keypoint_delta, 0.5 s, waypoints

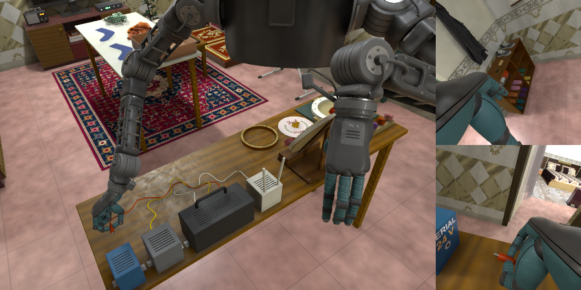R -396 845 606, 13 94 -31, -91 -1 -41, 1, tips 18 35 106, 19 57 108, 6 45 63, -11 43 56. L 179 427 376, 0 100 0, 26 0 96, 96, tips 15 12 123, 21 -106 124, 4 -106 125, -13 -107 122. Base. Camera 891, -4 64 77, 100 6 0

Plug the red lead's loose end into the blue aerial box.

R508511461506499504516499503t500503499i501496498m500500500r500500500 L500500500 B500500500
